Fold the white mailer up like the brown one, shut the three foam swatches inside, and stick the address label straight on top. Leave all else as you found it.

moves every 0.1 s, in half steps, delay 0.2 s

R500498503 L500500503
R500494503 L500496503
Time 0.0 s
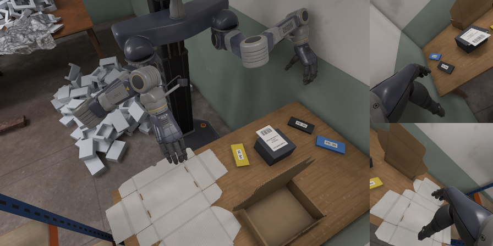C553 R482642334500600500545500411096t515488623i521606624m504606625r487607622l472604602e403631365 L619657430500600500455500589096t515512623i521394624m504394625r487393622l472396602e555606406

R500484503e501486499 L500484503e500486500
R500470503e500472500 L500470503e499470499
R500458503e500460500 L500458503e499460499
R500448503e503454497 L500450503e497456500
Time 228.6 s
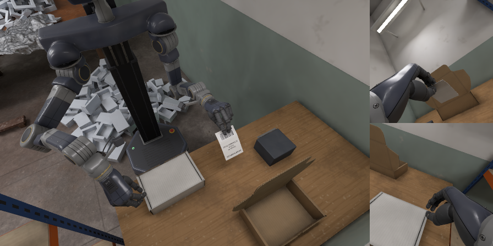C553 R451664301535593514546497411005t515537624i523557625m506557625r490540566l478539560e353644347 L524651350540550423477587544000t515459623i524448625m506447624r490457556l478458551e475696459

L388498453500498500500
L389496452
L390496454e510488442
L399498457t501492498i499505498m500504498
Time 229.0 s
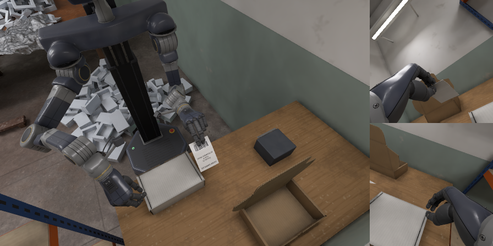C553 R451664301535593514546497411005t515537624i523557625m506557625r490540566l478539560e353644347 L500652340540550423477587544000t515459623i524448625m506447624r490457556l478458551e474696454

L411504462
L424520464
L445538466
L472548475500500500500
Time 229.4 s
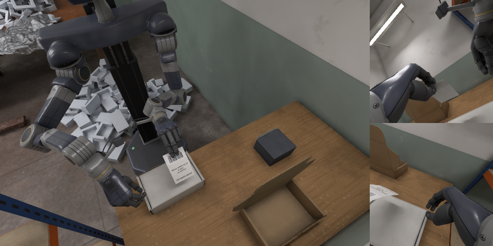C553 R451664301535593514546497411005t515537624i523557625m506557625r490540566l478539560e353644347 L477652329541550423477587544000t515459624i524448625m506447624r490457556l478458551e475693442

L495546486
L504530496
hold
L503500503
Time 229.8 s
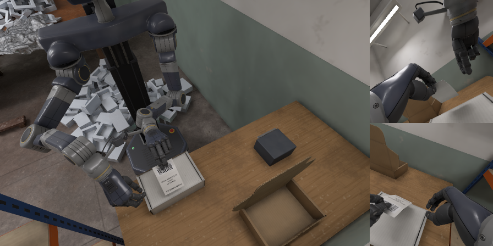C553 R451664301535593514546497411005t515537624i523557625m506557625r490540566l478539560e353644347 L470661323541550424477587544000t515459624i524448625m506447624r490457556l478458551e474693439

hold
hold
hold
L503496503
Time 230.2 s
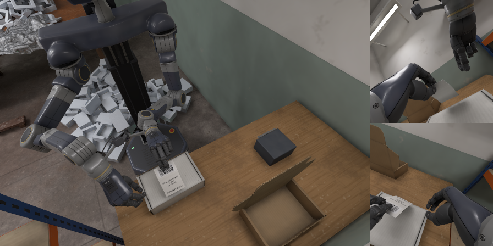C553 R451664301535593514546497411005t515537624i523557625m506557625r490540566l478539560e353644347 L470662323541550424477587544000t515459624i524448625m506447624r490457556l478458551e474693440

R501500504
hold
hold
hold
L497516506
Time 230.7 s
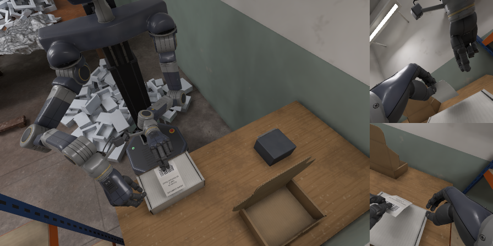C553 R451664301535593514546497411005t515537624i523557625m506557625r490540566l478539560e353644347 L471662323541550424477587544000t515459624i524448625m506447624r490457556l478458551e474693440

L492532510497500500500
L491536514496500498500
L491530517496500498500
L491528517494500497500
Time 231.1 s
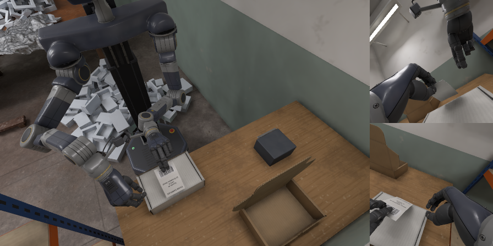C553 R451664301535593514546497411005t515537624i523557625m506557625r490540566l478539560e353644347 L469667324541549423477587543000t515459624i524448625m506447624r490457556l478458551e473693442

L492528518494500497500
R501498501 L492530518494500497500
L492528518493500495500
L495526515493500495500
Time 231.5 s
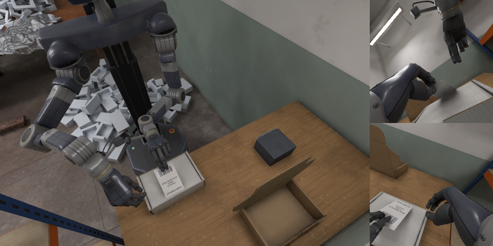C553 R451664301535593514546497411005t515537624i523557625m506557625r490540566l478539560e353644347 L468673327542545421479589540000t515459624i524448625m506447624r490457556l478458551e473695447

L498524513494500497500
L498514507
L498504504
L500498503
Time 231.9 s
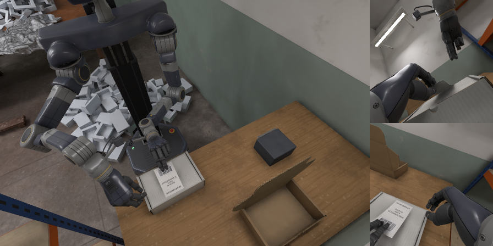C553 R451664301535593514546497411005t515537624i523557625m506557625r490540566l478539560e353644347 L466678330543541419481591536000t515459624i524448625m506447624r490457556l478458551e472696451

hold
R504500504
R522510512
R546522521 Lt502492497m499505498
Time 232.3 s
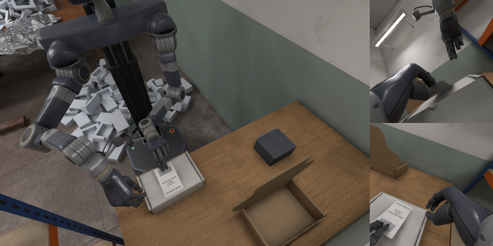C553 R451664301535593514546497411005t515537624i523557625m506557625r490540566l478539560e353644347 L466679330543541419481591536000t515459624i524448625m506447624r490457556l478458551e472696451

R571536530e547510492
R586544535e558512493
R579542534e557510494
R560534527
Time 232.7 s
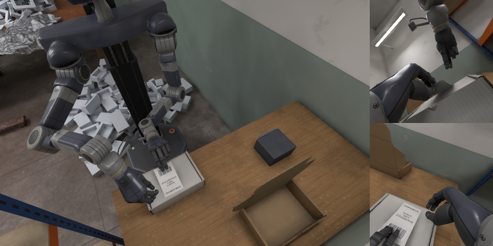C553 R463670305535593515546497411005t515537624i523557625m506557625r490540566l478539560e359645346 L466678330543541419481591536000t515459624i524448625m506447625r490457556l478458551e472696451

R537528520
R521528514
R511530509
R505532506
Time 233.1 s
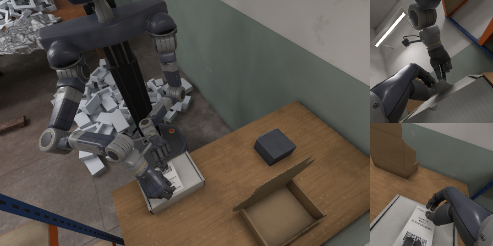C553 R474678310534593514546497411005t515537624i523557625m506557625r490540566l478539560e369648346 L466678330543541419481591536000t515459624i524448625m506447625r490457556l478458551e472696451

R503530506
R501526507
R498524507m500502502
hold
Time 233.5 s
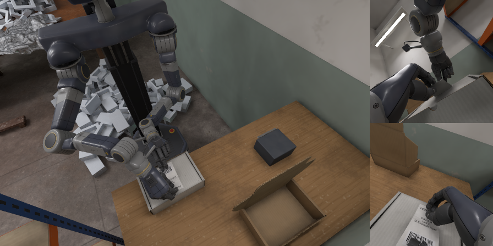C553 R476683311535592514546495411003t515537624i523557625m506554622r490540566l478539560e370651347 L466679330543541419481591536000t515459624i524448625m506447624r490457556l478458551e472696451

Rt500504499i500498499l501500499
R500522506t500509497i499496498m500501501r500500497l501500497
Rt501515495i499494498m500498500 Lt501494498i499504499m500503498
Rl501500497 Lt500498499i500501499m500501499
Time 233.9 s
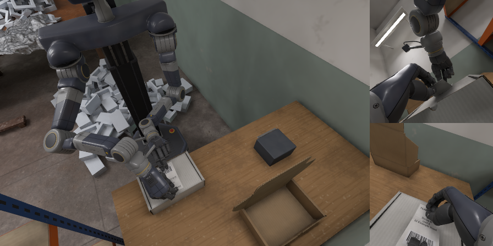C553 R476683311536592513546495411001t516539624i523556625m506554622r490540566l479539559e370652347 L466679330543541419481591536000t515459624i524448625m506447625r490457556l478458551e472696451

Rt501511495i499495498m500498501r500500497l501500497 L500498503t500501500i500499500m500499500
Rt501509496 Lt500502500i500498500m500498500
Rt501507497i499495498m500499502r499500497l500500498 Lt500503500i500496500m500496500
Rr499500497l500500498 Lt500504500i500495500m500495500
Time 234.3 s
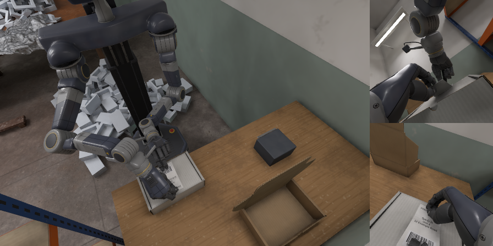C553 R476683311536593513546495411000t516546621i523554624m506553620r491540562l480539556e370652348 L466678330543541419481591536000t515460624i524447625m506446624r490457556l478458551e472696451

Ri499496499l500500498 Lt500514500i500487500m500488501r500500503l501502503
Rt501506498r500501497l500501498 Lt500515500r500501504l501503504
Lt500514500r500502507l500501504
R501500501500500500500l500501499 Lt500509500r500501504l500501502
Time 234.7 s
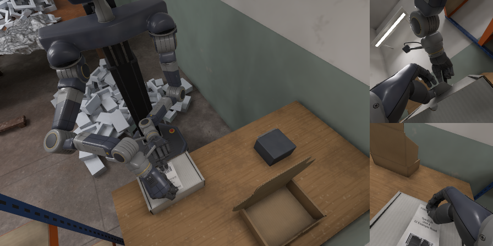C553 R476683311536593513546495411000t516546621i523554624m506553620r490540558l479539553e370652348 L466678330543541419481591536016t515469624i524438625m506438625r490458557l478459552e472696451

Rr500501499l500501499 Lm501499500r500500504l501502503
Rt501507497i500495498r500501499 Lr500500502l501502503
R498502504m500500501r500502499l500501499 Lt499500500r500500502
Lt500499500r500500502
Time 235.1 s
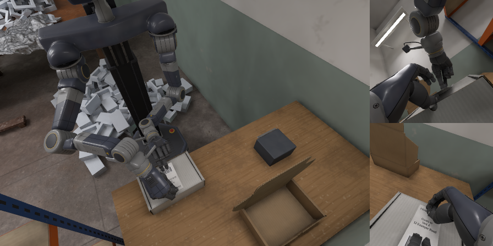C553 R476683310536593513546494411000t516545622i523554624m506552621r490541557l478541552e370652347 L466678330543541419481591536032t515480624i524433626m506433625r490459563l478461556e472696451

Rt499492502i500503501m500505503r500498507l501498506 Lt500497500l500499501
R498508504501500501500m500506504r500498507 Lt500497500r500501501
R497512506i500503501m500506505 Lt500496500l500499501
R497518506503500503500t500496501m500507505r500500502
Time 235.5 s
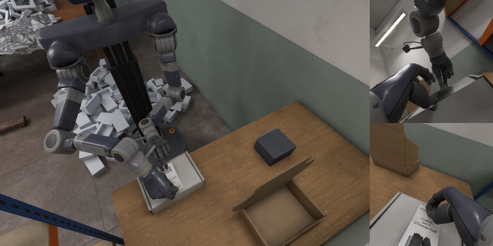C553 R476683311536592513546495411000t515542623i524554624m506552621r490541559l479540554e370652348 L466678330543541419481591536031t515478624i524433626m507433625r490459565l478461558e472696452

R498522507506500503500t500497501m501508506r500500502l500500502 Lt500497500
Rt500497501m501509506
Rm501509507r500500502l500500502 Lt499498500
R498524507503500503500m500510507r500500502
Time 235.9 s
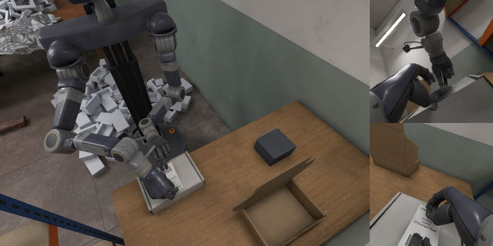C553 R476683311536592514546495411002t515538624i524556625m506553622r490540564l479539558e370652348 L466678330543540419481591536027t515475624i524433626m507433625r490460566l478461559e472696452

Rt499498501m500511508 L500498500
Rm500512507
Rt500501500m501512508
Rm501513507
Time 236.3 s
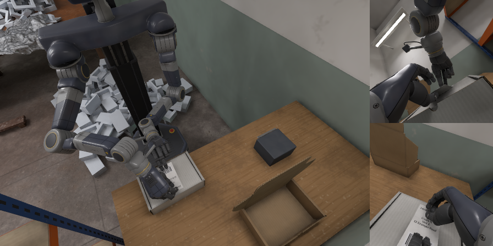C553 R475683311536592513546495411004t515536625i524556625m506554623r490540566l479539559e370652348 L466678330543540419481591536026t514474624i524433626m507433625r490460566l478461559e472696451

Rm501514508 Lt501500500
R500526506m501515508
Rm501516508
L501502499
Rm500517508 Lt501501500
Rm500518508
hold
